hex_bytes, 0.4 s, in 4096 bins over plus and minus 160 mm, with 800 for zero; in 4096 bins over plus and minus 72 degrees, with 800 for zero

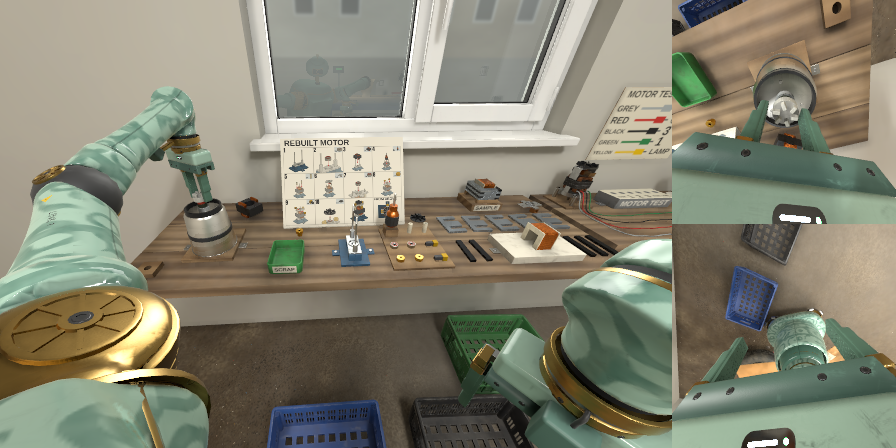R 199 332 94, 1 100 1, 64 0 -76, 110. L -364 280 596, -1 100 -1, -88 0 47, 43. Base. Head 50 32. Camera 454, 0 53 85, 100 0 0

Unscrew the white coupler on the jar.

8008008008008008000008037FF7FB7FB8037E8FFB800800800800800
